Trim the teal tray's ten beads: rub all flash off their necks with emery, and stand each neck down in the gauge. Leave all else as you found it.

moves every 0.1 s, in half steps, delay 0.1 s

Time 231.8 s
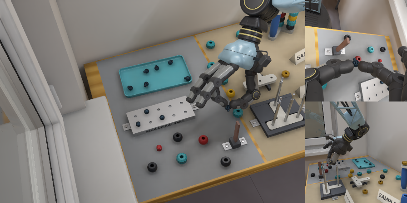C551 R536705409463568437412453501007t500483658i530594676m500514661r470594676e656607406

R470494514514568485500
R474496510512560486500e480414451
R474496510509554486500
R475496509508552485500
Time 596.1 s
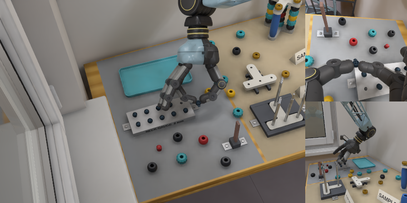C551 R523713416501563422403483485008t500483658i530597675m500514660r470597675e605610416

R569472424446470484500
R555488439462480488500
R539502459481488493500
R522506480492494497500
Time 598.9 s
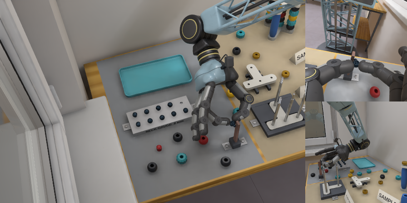C551 R539712398524539411407485468008t500484658i530596676m500514660r470595676e605615418

R503544500e498534510
R499536501e497530508
R497522503e494520505
R497498503e497500500
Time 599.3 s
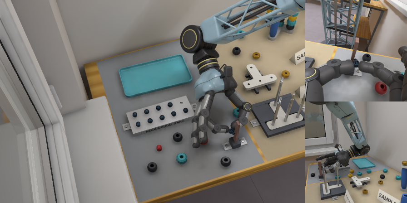C551 R539720399524539411407485468008t500484658i530596676m500514660r470595676e604622420

R499476501e502484496
R500458500e506470492
R500448500e509464489
R501452499
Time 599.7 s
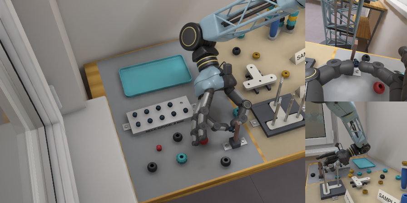C551 R539716399525539411407485467008t500484658i530596676m500514660r470595676e605619420

R504464499
R504488499
R503510497
R503528500
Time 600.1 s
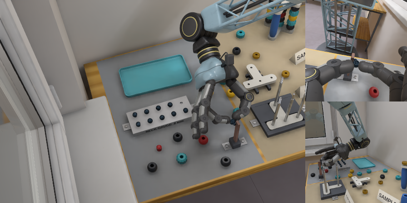C551 R539709399524539411407485468008t500484658i530596676m500514660r470595676e606614418

R503540500
R503546500
R503544500
R499534501
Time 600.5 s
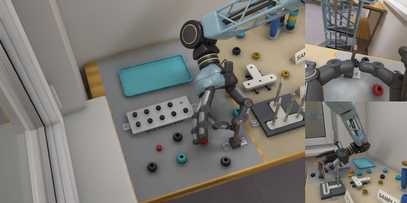C551 R539717398525539411407485468008t500484658i530596676m500515660r470595676e605620420

R497522503
R497500503
R499476501
R500456500
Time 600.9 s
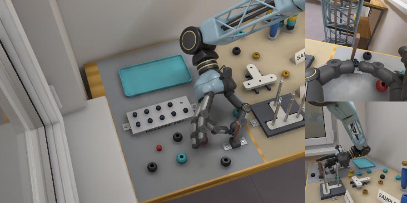C551 R539720399524539411407485468008t500484658i530596676m500514660r470595676e604621420

R500446500
R499454499
R499468501
R497482503
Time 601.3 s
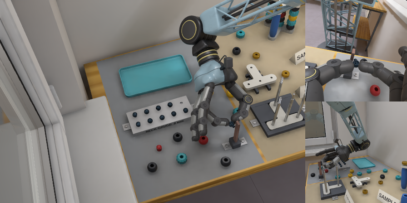C551 R539710399524539411407485467008t500484658i530596676m500514660r470595676e605614418

R498490504
hold
hold
R500500500
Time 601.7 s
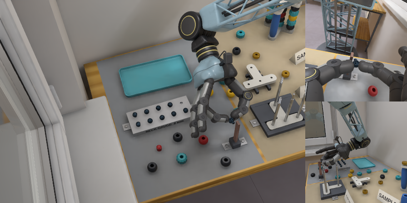C551 R539708399524539411407485467008t500484658i530596676m500514660r470595676e605614418

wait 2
R503500497496500498500
R506502495493502498500
R506508495
R506516497
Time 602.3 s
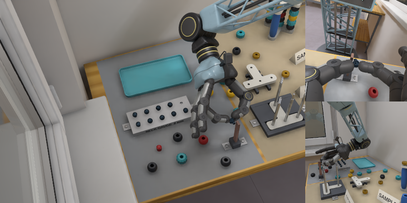C551 R539708399524536410406484468008t500484658i530596676m500514660r470595676e605615418

R503530497
R503540500
R503544500
R503542500e498534510
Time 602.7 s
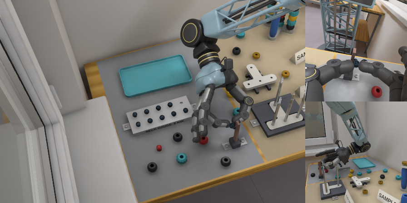C551 R539715399524536410406484469008t500484658i530596676m500515660r470595676e604620420

R499534501
R497522503
R496498501
R497476500
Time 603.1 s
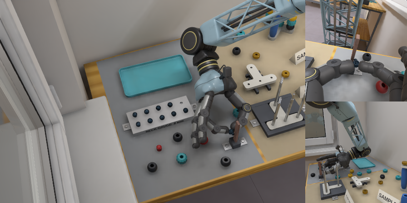C551 R539721399524536410406484469008t500484658i530596676m500514660r470595676e604625421

R500456500
R501446499
R501450499
R501464499
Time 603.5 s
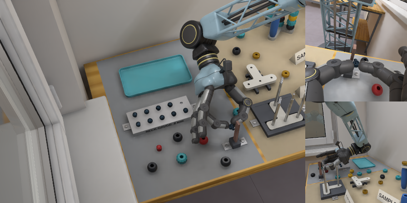C551 R539712399524536410406484469008t500484658i530596676m500514660r470595676e605617419

R503490500
R504512499
R504530499
R503538500
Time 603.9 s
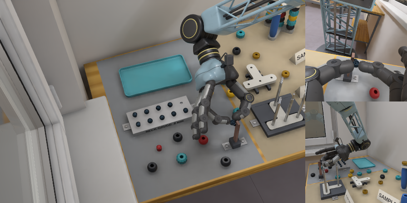C551 R539711398524536410406484469008t500484658i530596676m500514660r470595676e606617419

R503544500
R503544500
R499536501
R497522503
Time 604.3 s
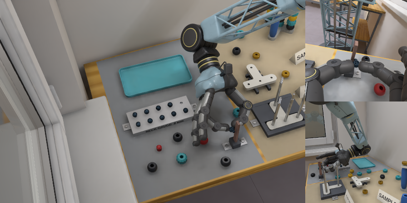C551 R539719399524536410406484469008t500484658i530596676m500514660r470595676e604623421

R497498503
R499476501
R499456499t500509495i500499500m500484491r500499500
R501446499
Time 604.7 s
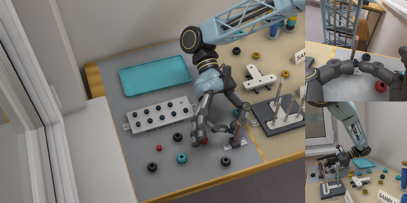C551 R539719399524536410406484469008t500484658i530596676m500514660r470595676e604623420

R501450499e512470492
R501464499
R503488500
R504510499
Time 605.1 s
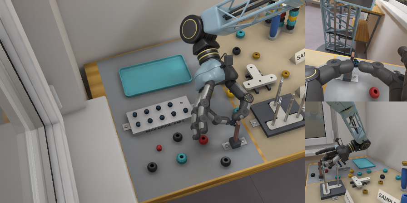C551 R539709399524536410406484469008t500483658i530594676m500514660r470594676e606616418

R504530499
R503540500
R503546500
R501544499
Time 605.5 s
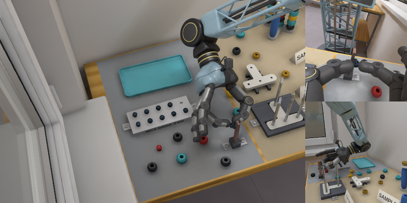C551 R539714399524536410406484469008t500484658i530594676m500514660r470594676e605619420

R500536500
R497522503
R497498503
R497476500
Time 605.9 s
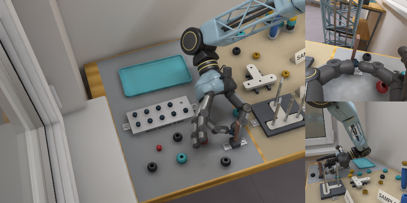C551 R539721399524536410406484469008t500483659i530594676m500514660r470594676e604624421

R499456499
R500448500
R500452500
R500466500
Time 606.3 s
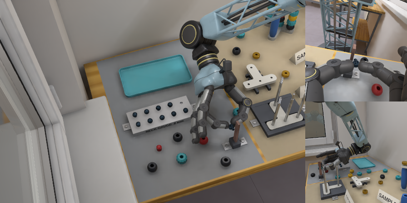C551 R539712399524536410406484469008t500483659i530594676m500514660r470594676e605617419

R498482504
R498492504
hold
R500498500
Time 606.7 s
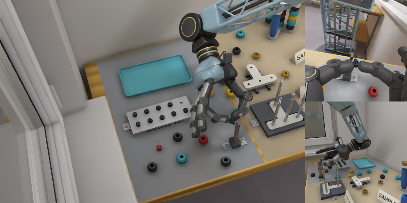C551 R538708399524536410406484469008t500483659i530594676m500514660r470594676e605615418

hold
hold
hold
R497502508
R496502514501502499500
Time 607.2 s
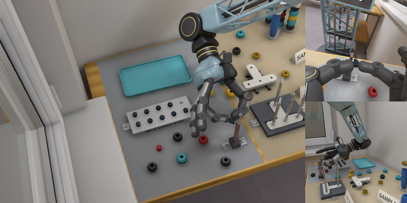C551 R538708400524536410406484469008t500483659i530594676m500514660r470594676e605615418

R506502513505514493500
R518498508511530488500
R527498506514540485500
R527498506512540484500e562452479
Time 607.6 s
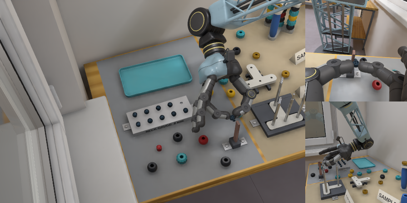C551 R541709402510540409401493486008t500483659i530594676m500514660r470594676e612610416

R520498498509530486500e546464483
R512496489505516493500
R505496490503506497500
hold
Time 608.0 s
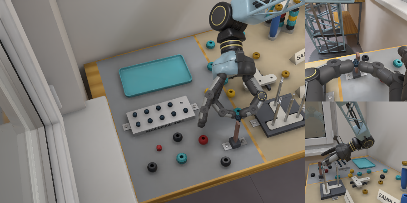C551 R544708401500544410400500500008t500483659i530594676m500514660r470594676e618604414

hold
hold
R499500496501500501500
R499502490503500500500
R499504490
